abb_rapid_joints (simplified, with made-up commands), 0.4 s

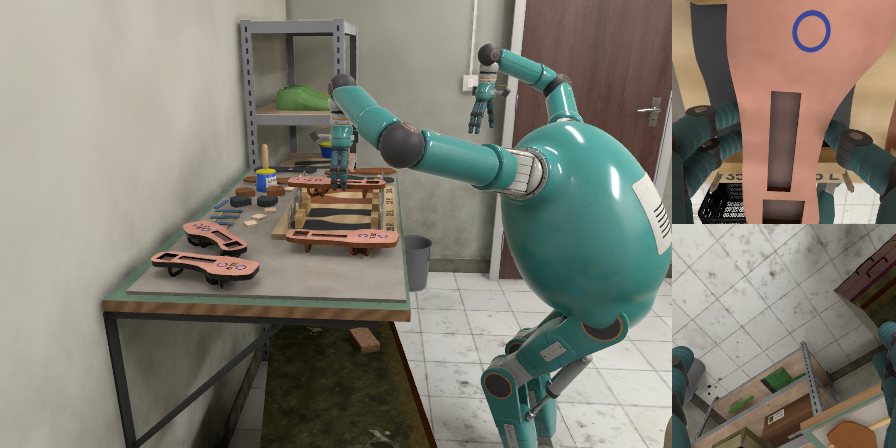R joints 148 95 -80 116 126 -109 -31, 372 -279 192, 0 0 -100, 0 100 0, 126, tips 0 -75 146, 12 74 147, -12 74 147. L joints 118 98 -66 100 -73 107 -29, 463 398 126, 0 3 -100, 49 -87 -2, 54, tips 0 36 145, 12 -35 147, -12 -35 146. Torso joints 371. Base. Camera -352 1449 466, 59 -74 -33, -79 -62 -1
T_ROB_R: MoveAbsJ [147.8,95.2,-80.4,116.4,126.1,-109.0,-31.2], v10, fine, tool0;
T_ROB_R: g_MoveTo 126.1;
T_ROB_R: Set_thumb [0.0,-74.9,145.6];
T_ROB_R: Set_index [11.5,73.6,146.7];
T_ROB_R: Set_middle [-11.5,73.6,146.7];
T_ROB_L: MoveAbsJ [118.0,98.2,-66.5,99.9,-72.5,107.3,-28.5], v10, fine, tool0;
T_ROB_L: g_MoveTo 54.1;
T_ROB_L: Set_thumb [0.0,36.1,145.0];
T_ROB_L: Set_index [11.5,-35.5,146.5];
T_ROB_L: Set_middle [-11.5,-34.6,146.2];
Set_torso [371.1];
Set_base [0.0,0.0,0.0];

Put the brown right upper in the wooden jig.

T_ROB_R: MoveAbsJ [147.8,95.2,-80.4,116.4,126.1,-108.9,-31.3], v10, fine, tool0;
T_ROB_L: MoveAbsJ [121.1,82.4,-67.7,92.6,-75.7,107.1,-16.1], v300, fine, tool0;
T_ROB_L: g_MoveTo 39.1;
T_ROB_L: Set_thumb [0.0,3.1,134.0];
T_ROB_L: Set_index [11.5,-8.4,139.6];
T_ROB_L: Set_middle [-11.5,-9.0,139.4];
Set_base [-0.1,0.0,0.0];
